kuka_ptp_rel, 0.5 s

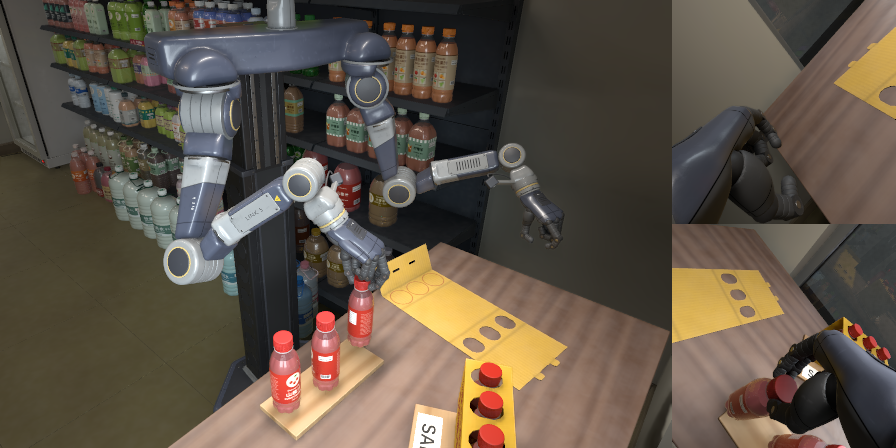R joints 46 28 -70 121 27 -90 8, 409 -78 184, -1 0 -100, 84 54 0, 23, tips 15 26 124, 23 63 125, 7 66 125, -10 40 58, -21 40 53. L joints 53 24 -13 84 40 -75 -48, 503 434 112, 17 -3 -99, -97 16 -17, 22, tips 16 -21 107, 17 -73 107, 6 -43 74, -10 -40 66, -22 -39 60. Torso joints 629. Base. Camera 971 -605 735, -68 55 -48, 63 78 1

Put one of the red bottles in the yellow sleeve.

R: PTP_REL {A1 -17.67, A2 11.18, A3 1.57, A4 -10.55, A5 18.92, A6 7.35, A7 -13.73}
R: GRIP(8.2)
R: SET_thumb({thumb_x -0.2, thumb_y 2.1, thumb_z -1.0})
R: SET_index({index_x -0.1, index_y -1.1, index_z 0.1})
R: SET_middle({middle_x -0.9, middle_y -1.0, middle_z -1.0})
R: SET_little({little_x -0.3, little_y 0.9, little_z -1.0})
L: PTP_REL {A1 0.00, A2 -0.08, A3 0.00, A4 0.15, A5 -0.02, A6 -0.04, A7 0.04}
L: GRIP(21.8)
